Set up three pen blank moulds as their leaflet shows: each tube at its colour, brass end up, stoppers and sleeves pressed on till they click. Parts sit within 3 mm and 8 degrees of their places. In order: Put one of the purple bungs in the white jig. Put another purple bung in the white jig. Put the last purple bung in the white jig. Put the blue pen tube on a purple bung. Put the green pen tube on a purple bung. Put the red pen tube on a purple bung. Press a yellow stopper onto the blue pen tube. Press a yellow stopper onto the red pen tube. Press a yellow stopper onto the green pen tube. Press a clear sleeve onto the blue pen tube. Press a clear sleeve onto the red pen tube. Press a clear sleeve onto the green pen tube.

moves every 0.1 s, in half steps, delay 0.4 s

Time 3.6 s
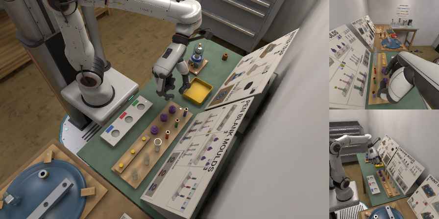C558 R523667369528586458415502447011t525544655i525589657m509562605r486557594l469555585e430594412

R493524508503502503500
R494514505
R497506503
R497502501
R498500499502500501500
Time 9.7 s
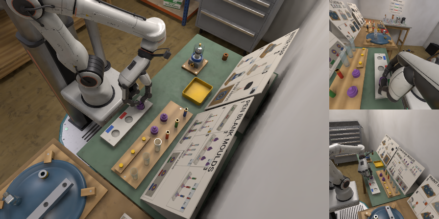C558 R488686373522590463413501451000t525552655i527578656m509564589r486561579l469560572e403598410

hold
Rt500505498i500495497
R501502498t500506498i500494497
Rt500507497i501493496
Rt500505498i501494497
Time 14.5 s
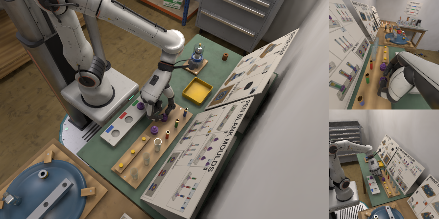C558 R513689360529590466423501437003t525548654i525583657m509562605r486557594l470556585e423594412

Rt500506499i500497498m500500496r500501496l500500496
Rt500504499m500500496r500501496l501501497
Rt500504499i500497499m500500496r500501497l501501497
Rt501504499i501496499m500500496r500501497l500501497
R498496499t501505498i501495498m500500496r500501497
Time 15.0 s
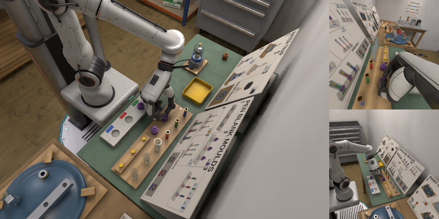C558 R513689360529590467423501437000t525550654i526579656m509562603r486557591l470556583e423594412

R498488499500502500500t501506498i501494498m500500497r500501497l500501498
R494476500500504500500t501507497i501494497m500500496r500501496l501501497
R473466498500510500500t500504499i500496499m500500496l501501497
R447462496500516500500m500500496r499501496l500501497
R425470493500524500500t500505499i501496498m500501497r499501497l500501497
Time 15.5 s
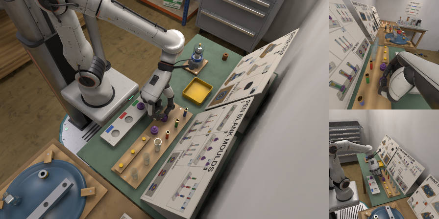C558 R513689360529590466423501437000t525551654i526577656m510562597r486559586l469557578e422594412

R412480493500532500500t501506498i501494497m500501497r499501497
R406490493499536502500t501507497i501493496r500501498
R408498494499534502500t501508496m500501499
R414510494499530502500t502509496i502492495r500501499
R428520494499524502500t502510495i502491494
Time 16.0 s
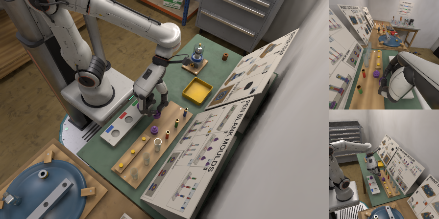C558 R500681359524590463414502449000t524551655i526577657m510563591r486560581l469559573e411596414

R456524494499516504500
R480524498499510504500t501511496i502490495
R494516498m500500499
R498506499t501507497i501493496
Rt501506497i501493496
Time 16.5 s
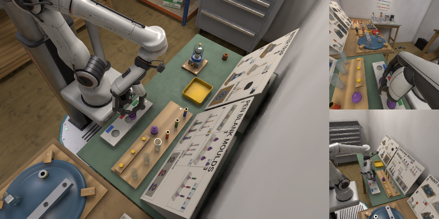C558 R477682357515590458404503473000t525552654i526577656m510564590r486561580l469559572e402598418

R500500500502500501500t501504498i501495497
Ri501495497
hold
hold
R498506499
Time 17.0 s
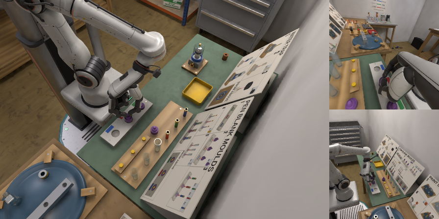C558 R476685357512590457403501475000t524552654i527577657m510564589r486561580l469559572e404598417

R500514500
R500516500
R500514500
R498510499t501505498
hold
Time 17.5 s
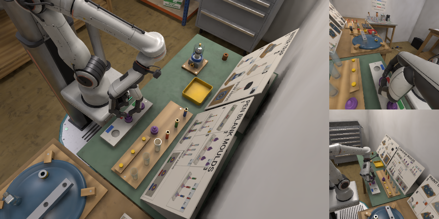C558 R476686357512590458403501476000t525552655i527577657m510564589r486561580l469559572e405597417

R500500500503500499500
Rt501507497i501494497
hold
Rt501505498i501495498
Rt500501499i500498499
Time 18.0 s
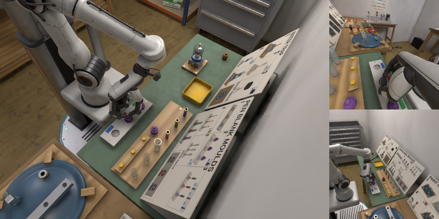C558 R476689357512590458403501476000t525552654i527577656m510564589r486561580l469559572e405597417

R501498498t500499500i500501500
R501496498t500499500
Rt500498500i500502500
Rt500498500i500502500
Rt500494500i499508500m500499503r500499502l500499502
Rt500493500i498510500m500499508r500496505l501497504
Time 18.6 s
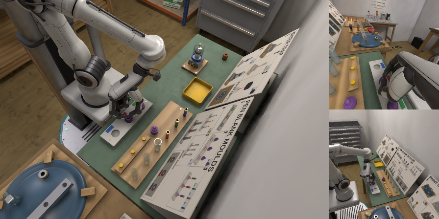C558 R476689357512590459403502476000t525550654i527579657m510564589r486561580l469559572e405597417

Rt500495500m499499508r500497509l501497507
Rm499500509r500499506l501499505
R498498499t500502500i500499500m499500508r500500504l500500503
R498490499t500501500i500499500m500498506r500500503l500500502
R500478500m500499504r500500503l500500502
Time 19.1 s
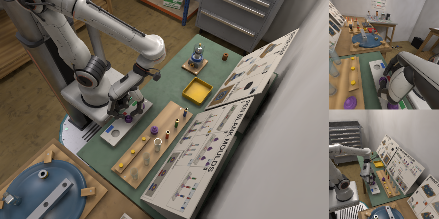C558 R476688357512590459403502476011t524543654i525589657m509563596r486557585l469556577e405597417

R514470496500494500500r500500503l501500502
R531468489500484500500m500501502r500500503l501500502
R550474482498476499500r500500503l501500502
R562486478497470501500l500500502
R568494478497468501500
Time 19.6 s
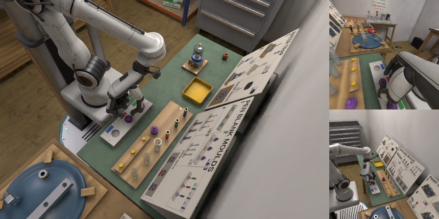C558 R477684356513590459404502474010t524544654i525589657m509561604r486557591l469556581e404598418

R568498478498468499500
R554500482499476497500
R538500487501486498500
R521500494501492498500
hold
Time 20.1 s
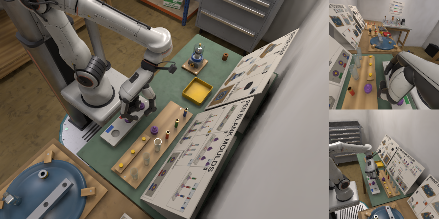C558 R494680351522590463414500449010t524544654i525589657m509562605r486557594l469556584e409596416

R498500499
hold
hold
R502506494
R509512486
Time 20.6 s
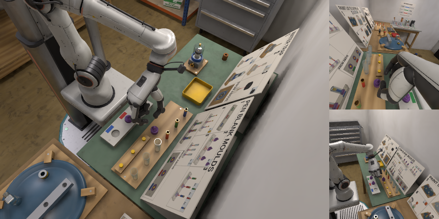C558 R500681350526590465418501443010t524544654i525589657m509562605r486557594l469556584e412596416

R513522479
R514532475
R510532480498500499500
R505526491
R501516498
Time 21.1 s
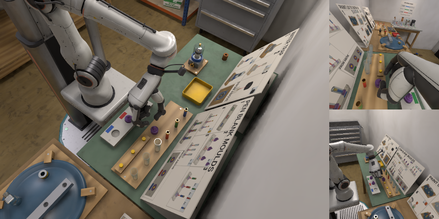C558 R502684347526590465418501443010t524544654i525589657m509562605r486557594l469556584e415595415

hold
hold
R499498502t500501500i500498500
R499498502t500505500i501495500
Ri501495500
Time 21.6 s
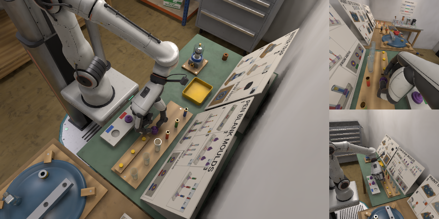C558 R504690344526590464418501443010t524544654i525589657m509562605r486557594l469556584e420594414

Ri501494499
Rt500502500i500494499
Rt500502500i500495500
Rt500498500i500495500
Rt500499500i500499500
Rt500503498i500497498m500500498r500500498l501500499
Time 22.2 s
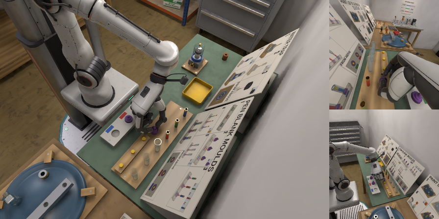C558 R504689345526590464418501443003t524548654i526583657m509562605r486557594l469556584e419594415

Ri501497498m500500496r500500496l501500497
Rt501506498i501496498m500500495r500500496l501501496
Ri501496499m500500495r500500496
Ri500497499m500500495r500500496l501501497
Rt500504499m500500496r500500496l500501497
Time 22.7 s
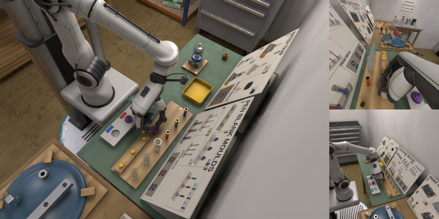C558 R504689345526590464418501443000t524549654i526579656m509562604r486558593l470556583e419594415

R498496499i500496498m500500496r500501496l500501497
R498484499m500500496r500501496l500501497
R490472499500504500500m500500496r500501496l500501497
R465466497500512500500m500500496r499501496l500501497
R439466493500518500500t501505498m500501497l500501497
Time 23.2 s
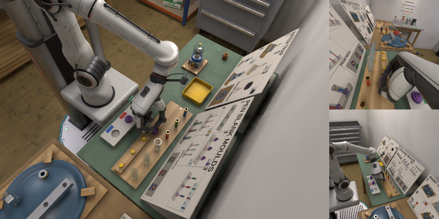C558 R503689345526590464418501443000t524551654i526578656m509562597r486557586l470558578e419594415

R419472491500526500500m500501497r499502498
R406482491499534502500t501506498i501495498m500502498r500502498
R402490490499536502500t501507498i501494497
R402500490499534502500t501508497i501492496r500501499
R413512489501528503500i502491496
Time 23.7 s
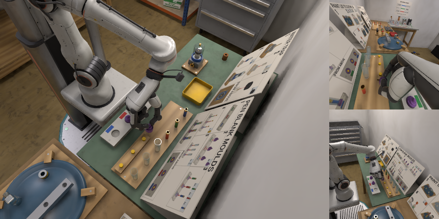C558 R494681344523590462412502452000t524551654i526578656m509563590r486559581l469559573e411596418

R431522493501522504500t501509496i502490495
R459526495499514504500
R484524497499508504500
R494514498
Rt501506498i501494497
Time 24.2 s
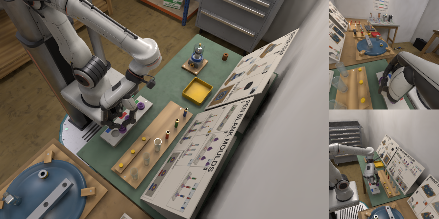C558 R468681341512590458402502478000t525552654i526577656m509564589r486561580l469559572e404599425

R500500500500502500500t501503499i501496498
hold
hold
R497502501499500497500t500504498
R497506501
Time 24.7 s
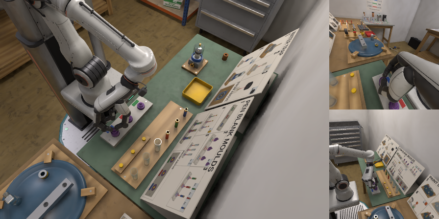C558 R464685340508590457401501483000t525552654i526577657m509564589r486561580l469559572e405598425

R499510502499500497500
R500512500501498498500
R500514500
R498512499
R500506500
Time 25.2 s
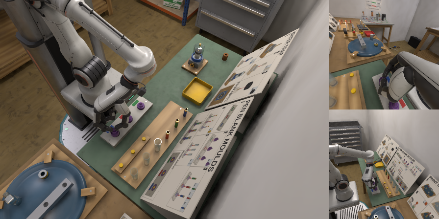C558 R464686340509589456401502484000t524551654i527577657m509564589r486561580l469559572e405598425

R500502500
Rt501505498i501495497
Rt501506498i501494497
Rt501505498i501495497
R500500500t500502499i500498499
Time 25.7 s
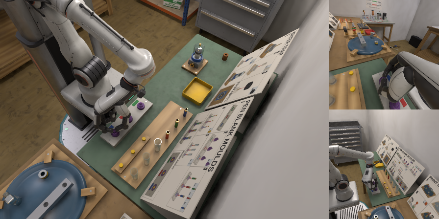C558 R464689341510589456401503483000t524551654i527578657m509564589r486561580l469559572e405598425

R500498500t500499500i500501500
Rt500498500i500501500
R501498498t500498500i500502500
Rt500498500i500502500
Rt500495500i499507500m500499503r500499502l500499502
Rt500493500i498510500m500499508r500496505
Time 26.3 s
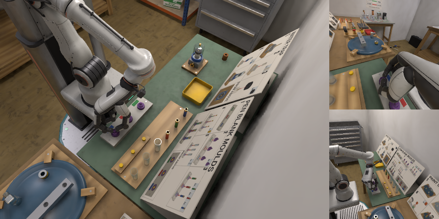C558 R464689341510589456401503483000t525550654i527579657m509564589r486561580l469559572e405598425

Rt500495500m500499508r500498508l501497507
Rm499500509r500499506l501499504
Rm499499508r500500503l501498507
R500496500m500498506r500500503l501499506
R500486500m500499504r500500503
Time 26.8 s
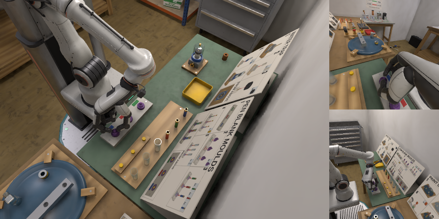C558 R464689340510589456401503483010t524544654i525588657m509563594r486558583l469558574e405598425

R504474501r500500503
R518468508498498499500r500500503l500500501
R539466517498492499500m500501501r500500503
R565476525500486500500
R582486532500484500500
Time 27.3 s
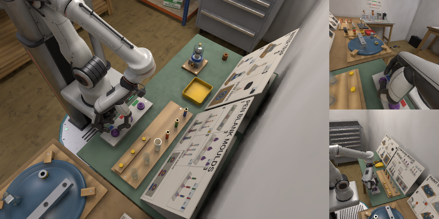C558 R465687341510589457402503483012t524543654i525590657m509561604r486558590l470556584e404598425

R590494535500480500500
R593498538498476499500r500499500
R593502538498474499500
R593504538501472498500
R591504537501474498500
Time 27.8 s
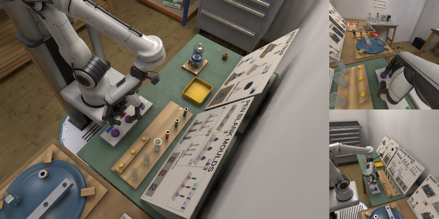C558 R480680347514589457404502473012t524543654i525590657m509562605r486558594l469556584e409596418

R591504537501474498500
R595504539501474498500
R592502535501476498500
R584502533501480496500
R571502529501486496500
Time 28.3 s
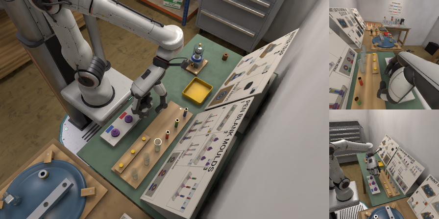C558 R506680358523588459412500452012t524543654i525590657m509562605r486557594l469556584e423594412

R552502521501490498500
R532502512501492498500
R513500504
hold
hold
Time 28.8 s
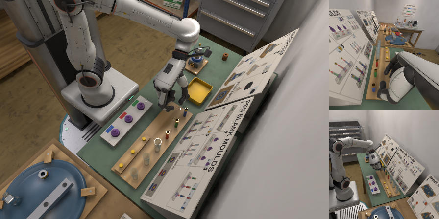C558 R529681368529588463421500438012t524543654i525590657m509562605r486557594l469556584e437594412

R499500497
R502508492
R509520486
R515534480502500501500
R516544478
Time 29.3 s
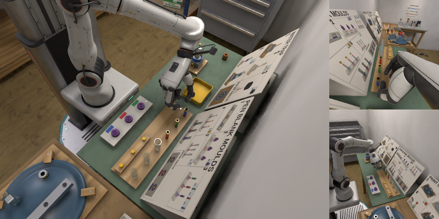C558 R532681369531588464423501436012t524543654i525590657m509562605r486557594l469556584e438594413

R509540486
R502528494
R498512499
hold
hold
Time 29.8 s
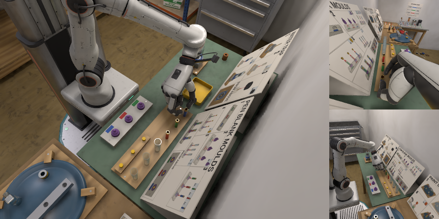C558 R536690365530588464423501436012t524543654i525590657m509562605r486557594l469556584e444595412

hold
Rt500502501i500497500
Rt500505501i501495500
Ri501495500
Rt500504500i501495500
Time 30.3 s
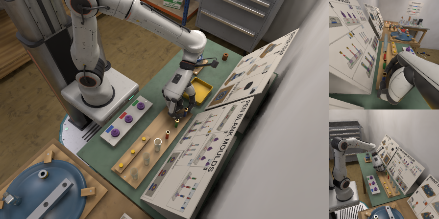C558 R536692365531588464423501436012t524543654i525590657m509562605r486557594l469556584e445595412

Ri500495500
Rt500502500i500495500
Rt500503500i500494500
Rt500504500i501494500
Rt500502498i500497498
Rt501507496i501493495m500500497r500501497l501500498
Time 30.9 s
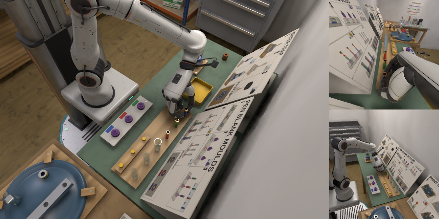C558 R536692365531588465423501436002t525549655i526583657m509562605r486557594l469556584e445595412

Rt501512493i502488492m500499495r500500496l501501496
Rt502514493i503487492m500500495r500500496
Rt502514494i503486493m500500495r500500496l501501496
Rm500500496r500500496l501501497
Rm500500496r500501496l501501497
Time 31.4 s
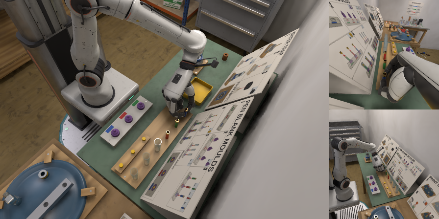C558 R536692365531588465423501436000t525550654i526579656m509562603r486557592l470556583e445595412

Rm500500496r500501496l500501497
Rm500500496r499501496l500501497
Rm500500496r499501496l500501497
R498488499m500501496l500501497
R498476499r500502498
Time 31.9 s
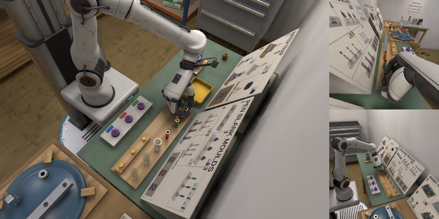C558 R536692365531588465423501436000t524551654i527579657m509562596r486558586l470558577e445595412

R497464497
R491456495501502498500m500501499r500502498l500500499
R468456488501506498500
R441460481500510500500
R420472474499516502500
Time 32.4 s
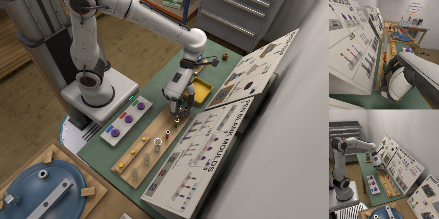C558 R536689365531588465423501436000t524551654i527579657m509563590r486559581l469559573e443595412

R409480469499520502500
R403486467500522500500
R402490467499524502500
R402492467499526502500
R402492467499526502500
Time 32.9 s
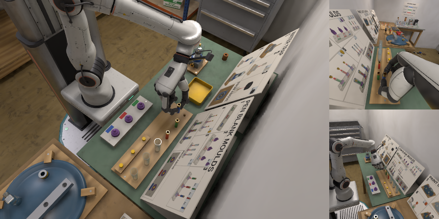C558 R522679360528588462418502443000t524551654i527579657m509564589r486560579l469559572e428594412

R403494467499526504500
R403494467499526504500
R403498469499524504500
R403502469499522504500
R411510470499520504500t503514493r499501500
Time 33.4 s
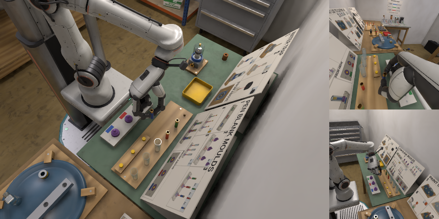C558 R495676350520589458408503462000t524551654i527579657m509564589r486560579l469559572e412596416

R426518474499516502500
R452524485
R477524493499506504500
R492516498
hold
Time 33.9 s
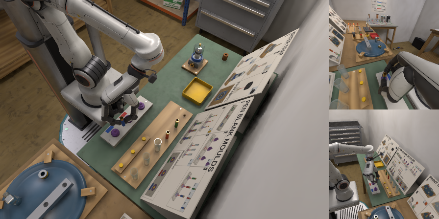C558 R469677341512589456402503480000t525551654i527579657m509564589r486561579l469559572e402599425

hold
hold
R500504500501500503500
R502508501
R502512501501500503500
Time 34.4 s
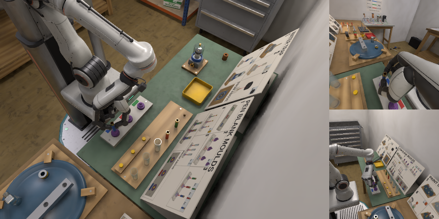C558 R464681340509589455401501483000t525551654i527579657m509564589r485561580l469559572e403599426

R500516500
R498516499
R498512499t504514494
R500506500
hold
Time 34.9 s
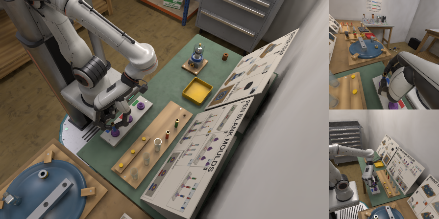C558 R465683340507589456401499483000t525551654i527579657m509564589r485561580l469559572e405598424

hold
Rt502511496i501490495
R501500498t501504498i500496498
R501498498t500499500i500501500
Rt500498500
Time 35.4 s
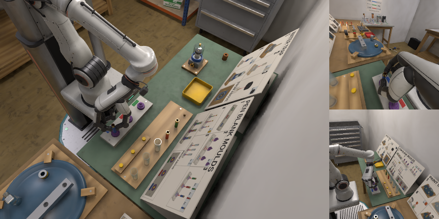C558 R464685340507589456401499483000t526551654i527579657m509564589r485561580l469559572e405598424

R500498500t500498500i500502500
Rt500498500i500502500
Rt500494500i499507499m500499502r500499502l500499502
Rt499492500i498509499m500499508r500500505
Rt499495500m500499508r500498505l501497507
Rt500499500m500500509r501495506l501499504
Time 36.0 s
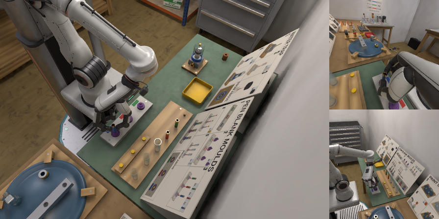C558 R465685340507589456401499483003t525548654i527581657m509564589r485561580l469559572e405598424

Ri499501501m500500508r501497506l501498507
R498494499t500502501i500500501m500499507r500498505l501499506
R498482499i500499500m500500503
R500466500m500500502r500500503
R502450501l501500501
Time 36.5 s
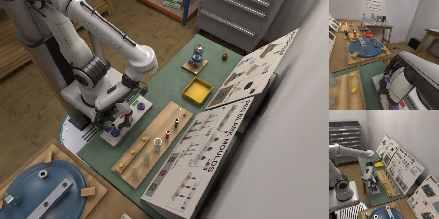C558 R465685340507589456401499483013t525542654i525590656m509562600r486557587l469557578e405598424

R512442502500498500500r500501502
R530450505500494500500r500501502
R551470512500490500500
R574490517500486500500
R588504520500480500500
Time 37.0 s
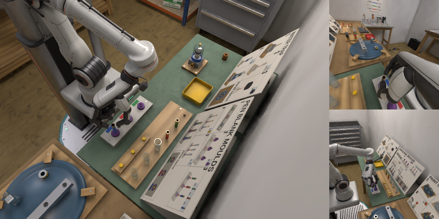C558 R465676341507589456402500483011t525543655i525590656m509562605r486556592l470555584e403599425

R594516522501476498500
R593522523501476498500
R593524523503476499500
R594524522503474497500
R594526522501474496500
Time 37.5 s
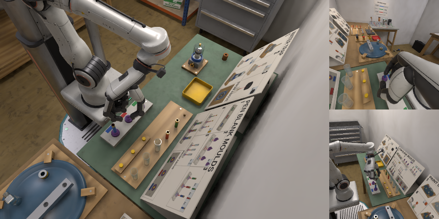C558 R483671345513589457405499470011t525544655i525590656m509562605r486557594l470555584e411596418

R589524522501478496500
R581522522503482497500
R564518516503486497500
R545512510501490496500
R525506506
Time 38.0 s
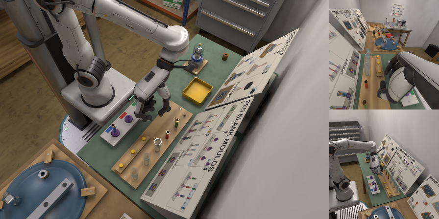C558 R509678352521590461413499451011t525544655i525590656m509562605r486557594l470555584e426594412

R510502503
hold
hold
R502510492
R509522486
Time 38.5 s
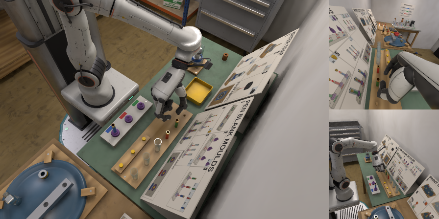C558 R523681355525590463417500444011t525544655i525590656m509562605r486557594l470555584e434594412

R512536481502498501500
R511544478
R507538485
R501528496
R498514499
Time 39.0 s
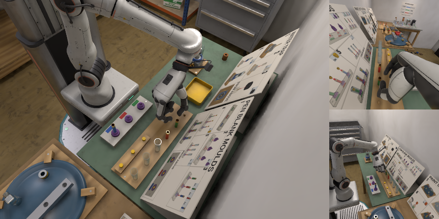C558 R525685354526590464418501443011t525544655i525590656m509562605r486557594l470555584e437594411

hold
hold
Rt500503499i500498500
R496496499t500505499i500495500
hold
